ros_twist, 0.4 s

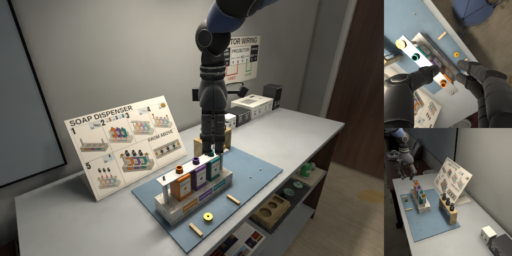R 544 249 1071, 0 -1 -100, -81 59 0, 34, tips 0 -29 176, 15 27 178, -15 27 178. Base. Camera 165 552 1341, 77 -48 -42, -54 -84 -3

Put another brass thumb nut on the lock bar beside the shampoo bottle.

twist: {linear: {x: -0.055, y: 0.080, z: -0.162}, angular: {x: 0.01, y: 0.00, z: 1.81}}
gripper: {position: 0.034}
thumb: {thumb_x: 0.000, thumb_y: 0.000, thumb_z: 0.000}
index: {index_x: 0.000, index_y: 0.000, index_z: 0.000}
middle: {middle_x: 0.000, middle_y: 0.000, middle_z: 0.000}
cmd_vel: {linear: {x: 0.000, y: 0.000}, angular: {z: 0.000}}
